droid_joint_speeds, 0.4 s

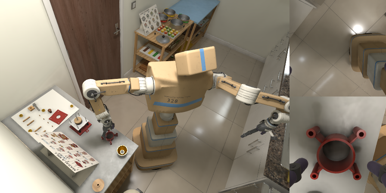R joints -23 106 -52 121 -13 -15 -36, 105 -508 85, 2 2 -100, -76 65 0, 84, tips 0 -50 146, 0 50 147. L joints 126 -13 104 91 84 34 -76, 385 414 402, 0 0 -100, 0 -100 0, 126, tips 0 75 146, 0 -74 147. Torso joints 643. Base. Camera 670 -448 1305, -58 19 -79, 18 98 10

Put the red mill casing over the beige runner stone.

[-0.01, -0.09, 0.13, -0.03, -0.18, -0.05, -0.02, 0.33, 0.000, 0.000, 0.000, 0.000, 0.000, 0.000, 0.00, 0.00, 0.00, 0.00, 0.00, 0.00, 0.00, 0.00, 0.000, 0.000, 0.000, 0.000, 0.000, 0.000, 0.000, 0.000, 0.000, 0.000]
